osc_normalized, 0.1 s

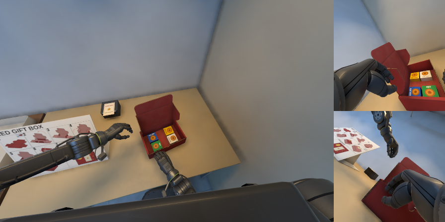R 317 28 848, 64 38 -67, 57 35 74, 14, tips 13 26 104, 18 52 105, 4 52 105, -10 53 102, -23 55 92. L 409 154 988, 18 -46 -87, -72 54 -43, 13, tips 13 -26 105, 18 -52 105, 4 -52 105, -10 -53 102, -23 -55 92. Base. Head -6 52. Camera 126 -6 1514, 61 -7 -79, -11 -99 0

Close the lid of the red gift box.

[0.000, 0.000, 0.000, 0.000, 0.000, 0.000, 0.66, 0.000, 0.000, 0.000, 0.000, 0.000, 0.000, 0.000, 0.000, 0.000, 0.000, 0.000, 0.000, 0.000, 0.000, 0.000, 0.111, 0.011, -0.002, 0.003, -0.040, -0.088, 0.66, 0.000, 0.000, 0.000, 0.000, 0.000, 0.000, 0.000, 0.000, 0.000, 0.000, 0.000, 0.000, 0.000, 0.000, 0.000, 0.000, 0.000, 0.000, 0.000, 0.000]
